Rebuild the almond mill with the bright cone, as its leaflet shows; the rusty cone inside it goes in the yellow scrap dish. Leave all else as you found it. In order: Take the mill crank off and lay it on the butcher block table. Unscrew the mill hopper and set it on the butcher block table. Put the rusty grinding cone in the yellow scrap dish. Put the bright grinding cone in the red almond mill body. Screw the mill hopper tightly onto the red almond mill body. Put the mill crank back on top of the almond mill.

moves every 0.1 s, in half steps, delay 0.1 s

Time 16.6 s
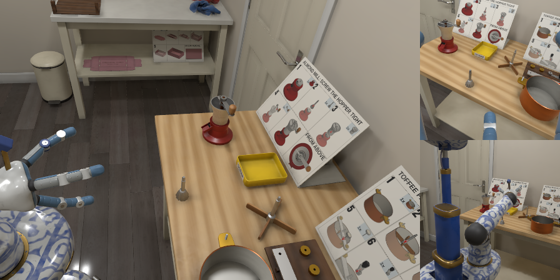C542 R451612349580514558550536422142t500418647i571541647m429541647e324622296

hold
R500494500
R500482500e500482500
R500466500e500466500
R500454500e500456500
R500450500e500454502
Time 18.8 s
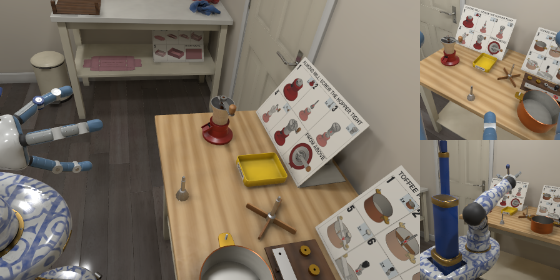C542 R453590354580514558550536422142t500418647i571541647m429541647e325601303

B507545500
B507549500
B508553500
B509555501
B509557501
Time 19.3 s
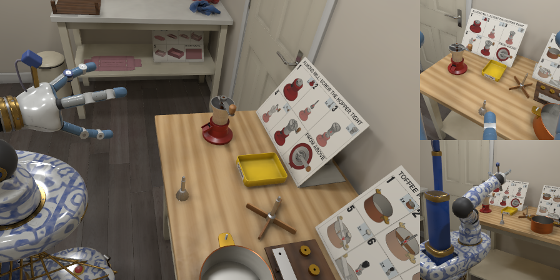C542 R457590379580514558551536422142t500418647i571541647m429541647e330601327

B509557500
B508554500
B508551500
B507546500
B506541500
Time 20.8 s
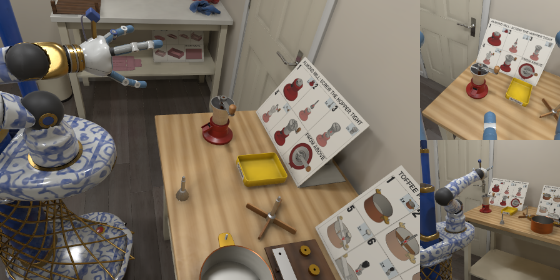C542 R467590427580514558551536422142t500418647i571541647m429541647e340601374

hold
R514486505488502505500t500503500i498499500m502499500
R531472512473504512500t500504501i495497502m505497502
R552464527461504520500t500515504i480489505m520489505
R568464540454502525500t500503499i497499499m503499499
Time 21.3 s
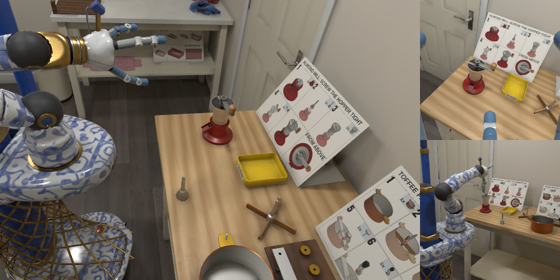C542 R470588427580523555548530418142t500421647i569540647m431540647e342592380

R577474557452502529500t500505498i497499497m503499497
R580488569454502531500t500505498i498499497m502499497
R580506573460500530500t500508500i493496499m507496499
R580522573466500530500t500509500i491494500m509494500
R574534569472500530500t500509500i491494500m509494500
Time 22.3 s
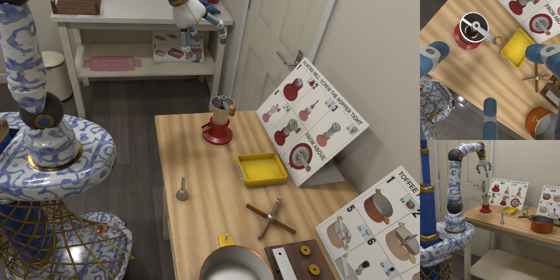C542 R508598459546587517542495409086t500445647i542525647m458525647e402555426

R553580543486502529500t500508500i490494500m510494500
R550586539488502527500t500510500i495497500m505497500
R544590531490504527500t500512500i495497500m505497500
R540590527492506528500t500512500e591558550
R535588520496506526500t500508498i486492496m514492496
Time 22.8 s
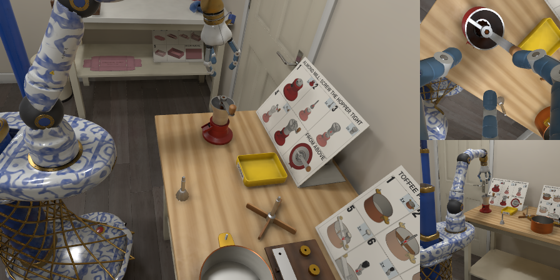C542 R521620470520598504541495409059t500459647i531518647m469518647e432565441

R527580514497506522500t500502500i499499500m501499500
R518560505497506518500t500501500
R512540505499504512500
R506520502
Ri501501500m499501500
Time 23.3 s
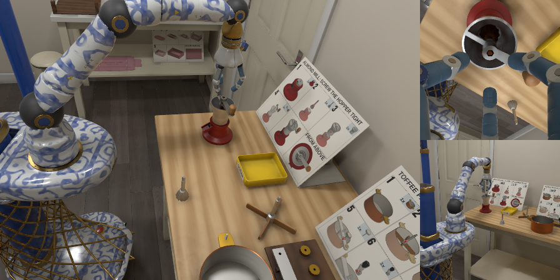C542 R528639473500600500537500407049t500467647i528516647m472516647e450579448

R498500500500500500500
hold
R500502500
R502510502500502500500
R504522504500504500500t500503500i497498500m503498500
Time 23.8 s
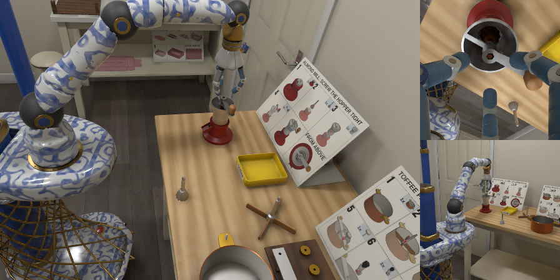C542 R528640473500600500536500407050t500467647i529517647m472517647e450580449

R504534504500504500500t500508500i495497500m505497500
R500540502t500505500
R500534500t500505500i495497500m505497500
R500524500t500501500i499499500m501499500
R500512500t500509497i489494495m511494495
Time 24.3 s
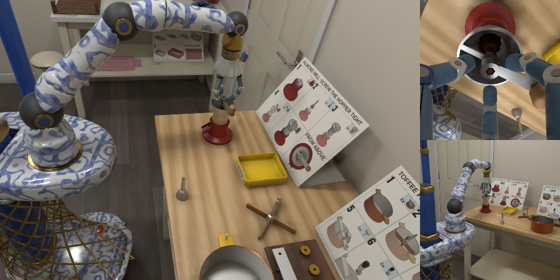C542 R528649474500600500534500406038t500473647i524514647m476514647e451581450

Rt500502500i497499500m503499500
Rt500507497i490494496m510494496
Rt500514494i483490491m517490491
Rt500502502i500500502m500500502
Rt500496502i502502502m498502502
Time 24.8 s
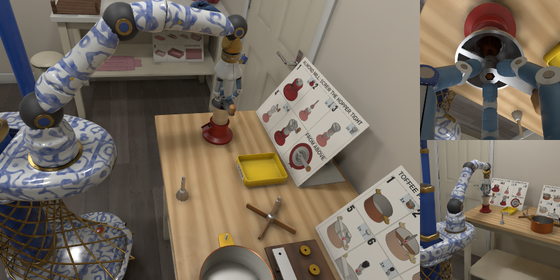C542 R528650474500600500534500406016t500483643i513507643m487508643e451581450

Rt500507496i487493493m513493493
Rt500523487i471483479m529483479
Rt500527484i467481473m533481473
hold
Ri469482474m531482474
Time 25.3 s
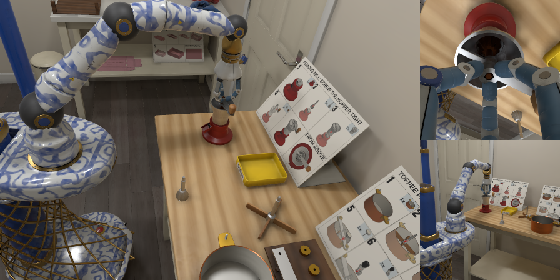C542 R528650474500600500534500406013t500484644i512507644m488507644e451581450

hold
hold
R500486500
R500472498
R498460494500504500500
R499456486500512500500
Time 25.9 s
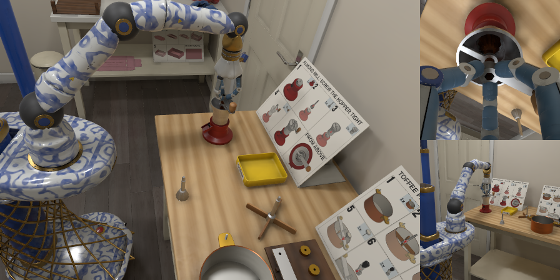C542 R528647474500600500534500406013t500484644i512507644m488507644e451581449

R500458462500532500500
R500466436500556500500
R499482414500574500500
R498496404500582502500
R498508406500582502500
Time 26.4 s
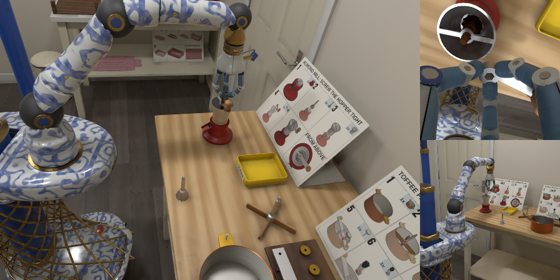C542 R528638461500600500496501400013t500484644i512507644m488507644e448577445

R499520414498574500500
R500546440498552500500
R500572468498528500500
R501590486498512500500
R500596496500504500500
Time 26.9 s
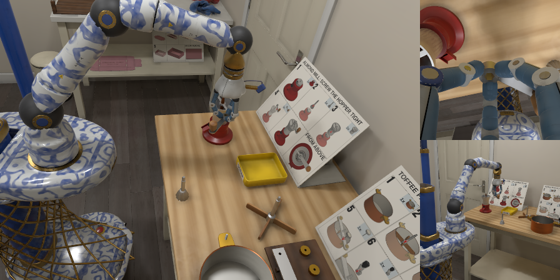C542 R528648442500600500442500418013t500484644i512507644m488507644e447575441

R500600500
R500600500
R500590500
R500578500
R500560500
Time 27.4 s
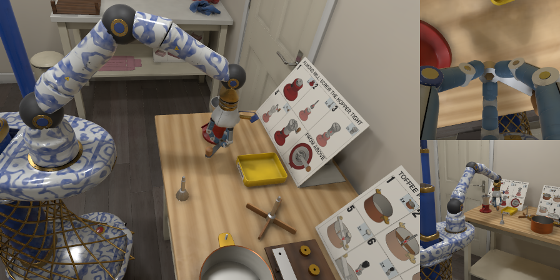C542 R528675441499600500441500419013t500484644i512507644m488507644e453580443

R500540500
R500518500
hold
hold
hold
hold
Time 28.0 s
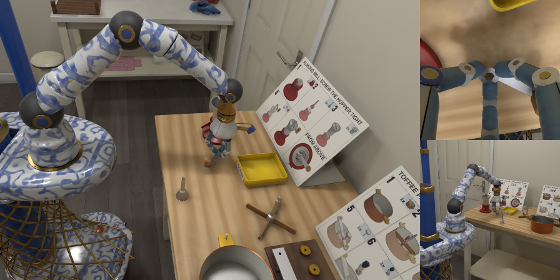C542 R528684441500600500441500419013t500484644i512507644m488507644e456584444

R500510500
R498522500
R498524500
R500520500
R500518500i468483474m532483474
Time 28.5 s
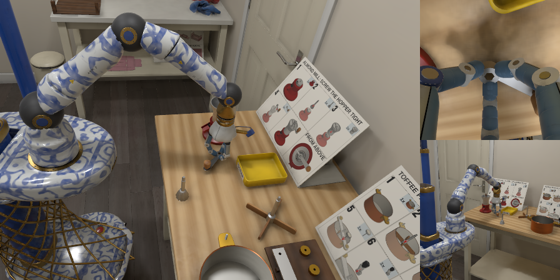C542 R528689441500600500441500419013t500484644i512507644m488507644e457585444

R500516500t500519489i475486482m525487482
Rt500507497i491495495m509495495
Rt500499500i501500500m499500500
Rt500499500
Rt500499500i501501500m499501500
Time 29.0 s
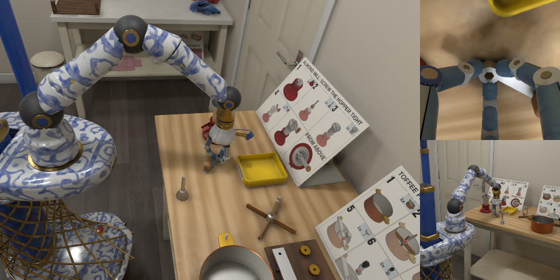C542 R528691441500600500441500419017t500482645i514508645m486508645e458586444

Rt500499500i501501500m499501500
Rt500494500i506503500m494504500
Rt500491501i508505501m492505501
Rt500493501
R500498500i505503501m495502501
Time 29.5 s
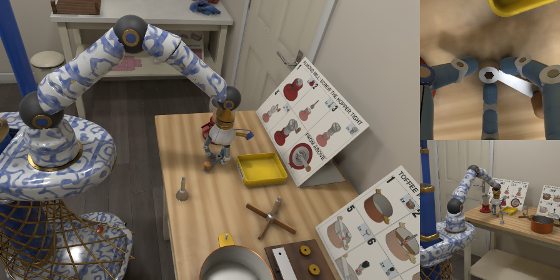C542 R528691441500600500441500419032t500475646i520512645m480512645e458586444

R500482500i503501501m497501501
R500460500t500499501m498501501
R498434500
R498414498
R500398498
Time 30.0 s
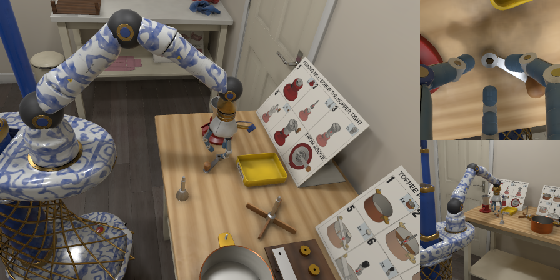C542 R528681442500600500441500419039t500472647i524513646m476514646e455583444

R500394500t500499500i501501500
R500392502
R500392506t500498500i502501500m498501500
R500404528500496502500t500493500i506504500m493504500
R499420554500494502500t500498500i502501500m498501500
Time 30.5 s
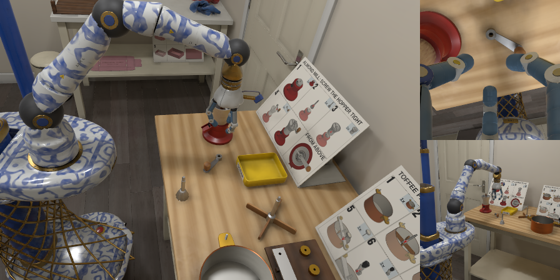C542 R528652443501600500441501419042t500470647i525515646m475514646e448575442

R501448580500492502500t500494500i505503500m495503500
R500474596500490500500t500498500i502501500m498501500
R502494602500490500500t500493500i507504500m493504500
R500504594500492500500t500499500i502501500m498501500
R500512570500494502500t500494500i505503500m494503500
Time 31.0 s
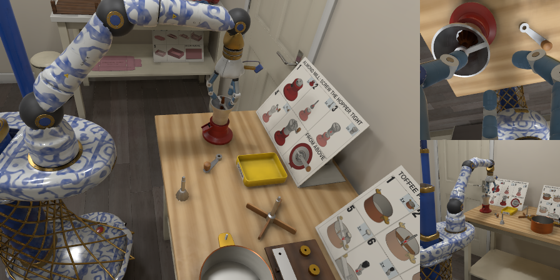C542 R528642466500600500448500415059t500462647i532519646m468519647e448578448

R501514544502494500500t500490500i509505500m491505500
R501510520t500485500i513508500m487508500
R500504506t500483500i515509500m485509500
R500500500500500500500t500486500i513507500m488507500
R500500500
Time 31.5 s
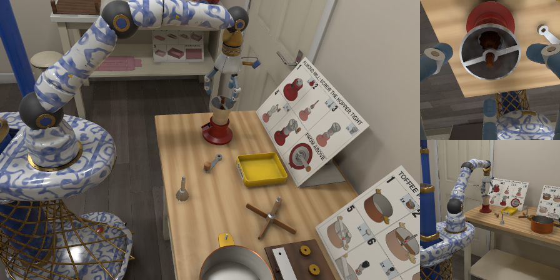C542 R528644474500600500451500413094t500444647i547527647m453527647e449581453

hold
Ri501501500
R500514498
R500532498t500505500i498499500m501499500
R500552500t500511500i493496500m506496500
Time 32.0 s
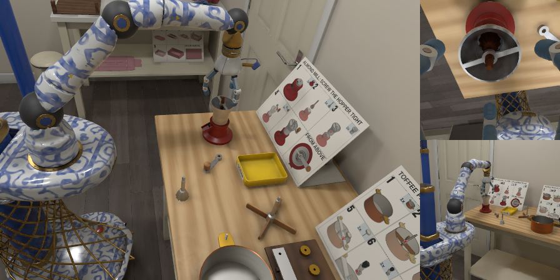C542 R528647474500600500451500413105t500439647i553530647m448530647e449581453

R500566500t500512500i490494500m510494500
R500570500i490494500m510494500
R500566500t500495500i490494500m510494500
R500552500t500500499i492495499m508496499
R500536500t500515497i478487494m522488494
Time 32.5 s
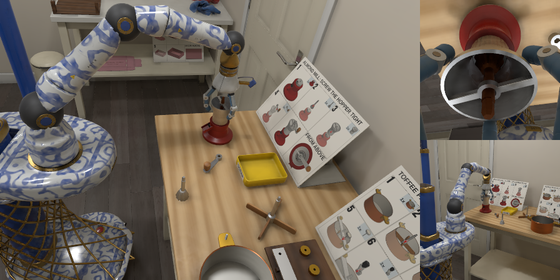C542 R528664474500600500451500413079t500447647i539523647m461522647e451583454

R498518500t500499500i499500500m501500500
R498506500t500499500i504502501m496502501
Rt500502501
Rt500503500i499499501m501499501
Rt500507500i492496500m508496500
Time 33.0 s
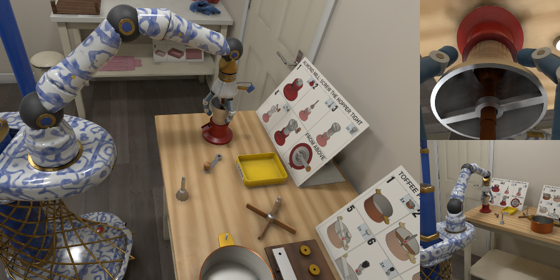C542 R528668474500600500451500413069t500455647i536520646m464520646e452584455

Rt500510500i490495500m510494500
Rt500512500i491495500m509495500
Rt500512500i501501500m499500500
Rt500505498i490495496m511494496
Rt500517493i474485487m526485487
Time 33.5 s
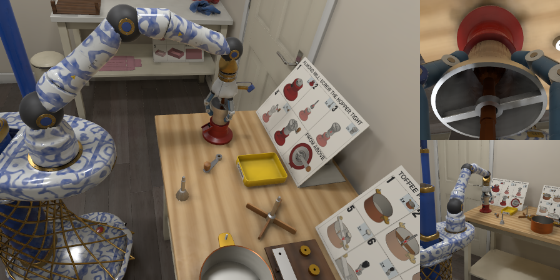C542 R528668474500600500451500413054t500465647i530518647m470518647e451584455

Rt500527487i462478477m538478477
Rt500529487i461478476m539478476
hold
Rm538479476
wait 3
R500498500500480500500
R500498500500454500500
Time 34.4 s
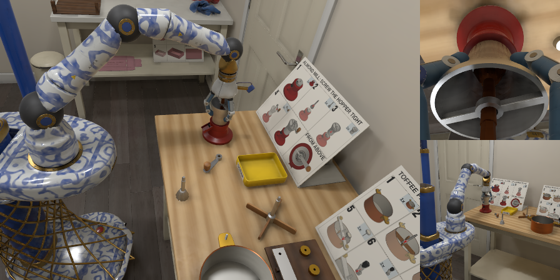C542 R528668474500600500452500412050t500466646i528517646m471515646e452584455

R500496500500424500500m540482476
R500496500500402500500i466474477m543486476
R498496500500392498500i468471477m544489476
R498496498500390498500
R500496498500388500500
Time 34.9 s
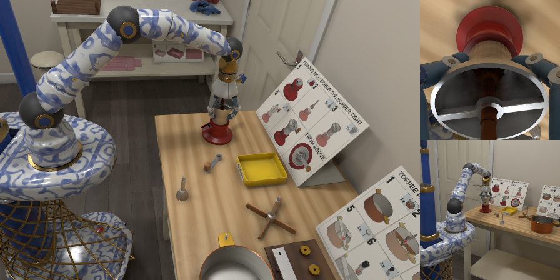C542 R528668474500600500531500405050t500467645i527519646m470513646e453583451

R502498500500388500500
R502498500500388500500m541486477
R502498500500390500500
R502498500500390500500
R500498500500392500500m541487477
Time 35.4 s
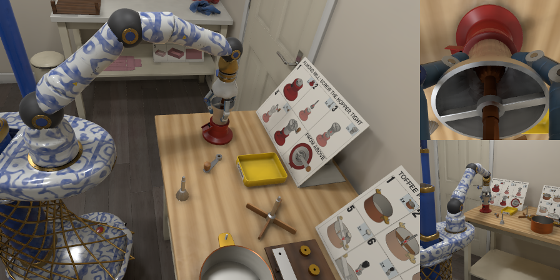C542 R528668474500600500598499480050t500466646i529517646m472514646e455583445

R500498502500392500500
R500498502500390500500
R498498502498390500500
R498498502498390500500
R498498502500390500500
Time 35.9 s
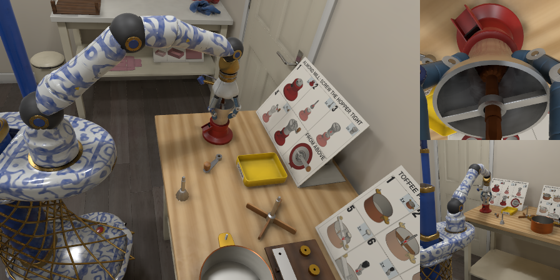C542 R529668474500600500567500574050t500467645i531517646m474516646e457584440

R496498500500392500500
R496498500498390500500i460476475m538485477
R496498500498390500500
R494498498498390500500
R494498496500390498500
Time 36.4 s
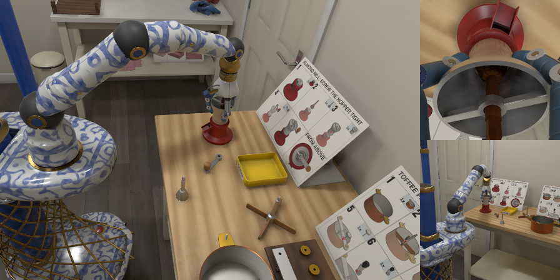C542 R529667474500600500470500596050t500467645i531517646m474516646e460586435

R494498496500390498500
R496498494498394500500t500520492i468481483m531488484
R496498494498416500500t500507498i488493497m512496497
R496498494500442498500t500499500i501500500m500501500
R498498494500468498500t500499500m500501500
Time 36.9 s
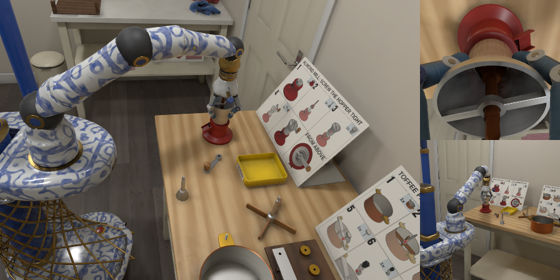C542 R528667475500600500406500535051t500466645i530518647m472516647e462588430

R498500494t500499500i502500500m501501499
Rt500498500i502501500m501501499
Rt500494500i505503500m497503499
Rt500489501i508505500m491507500
Rt500492501m490507500
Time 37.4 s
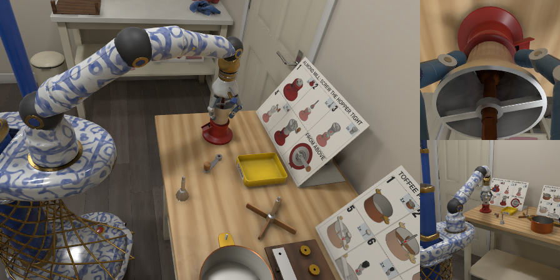C542 R528667474500600500404500527062t500461646i535520647m467519646e462588429

Rm494504500
R500500500500508500500m498500500
R500500500500548502500t500499500m501499500
R500500500500590502500m501499500
R500498500500608500500
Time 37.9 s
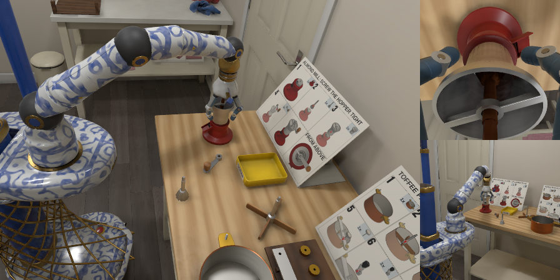C542 R528667474500600500413500550076t500454647i540523647m460523647e462587430

R500498500500612500500
R498500500500612500500
R500500500500612500500
R500498502500612500500
R500498502500612502500
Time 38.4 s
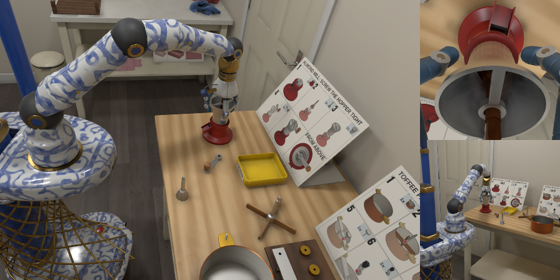C542 R528667474500600500501500600076t500454647i540523647m460523647e459585435

R500500500500610502500
R500500500500612500500
R500498500500612500500
R498498500502612500500
R500500500500612500500
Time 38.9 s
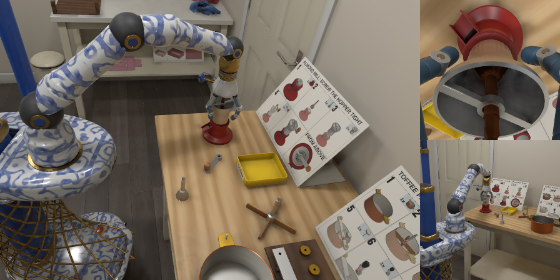C542 R528667474500600500588500548076t500454647i540523647m460523647e457584441

R500500500500612500500
R500500500500610500500
R500500498500612500500
R500500500500612500500
R500500500500612500500
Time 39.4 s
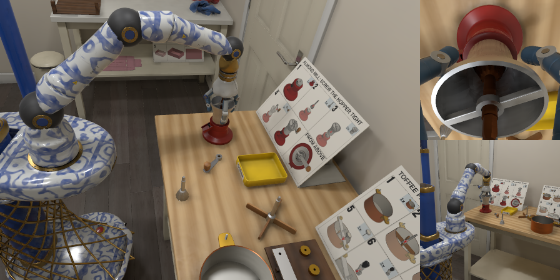C542 R528667474500600500585500447076t500454647i540523647m460523647e454583447

R500498500500610500500
R500498500500612500500
R500500500500610500500
R500500500500608500500t500503500i498498500m502498500
R500500500500588500500t500504500i495497500m505497500
